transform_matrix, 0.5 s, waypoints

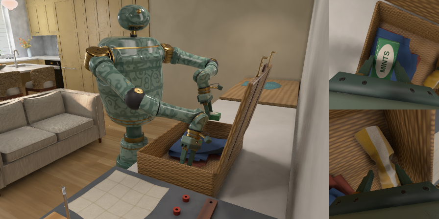R 499 -120 860, 0 -41 -91, 7 -91 41, 60. L 398 224 985, 24 9 -97, 33 -94 0, 54. Base. Camera 1062 -855 1405, -65 70 -30, 73 68 -1
right matrix: 0.998 0.068 0.002 0.499 0.063 -0.909 -0.412 -0.120 -0.026 0.411 -0.911 0.860; gripper: 0.060
left matrix: 0.912 0.334 0.240 0.398 0.323 -0.943 0.085 0.224 0.254 0.000 -0.967 0.985; gripper: 0.054
base: 0.000 0.000 0.000

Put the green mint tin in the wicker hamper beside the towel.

right matrix: 0.987 0.130 0.092 0.486 0.145 -0.971 -0.188 -0.136 0.065 0.199 -0.978 0.916
left matrix: 0.911 0.334 0.240 0.398 0.323 -0.943 0.086 0.221 0.255 -0.001 -0.967 0.986; gripper: 0.042
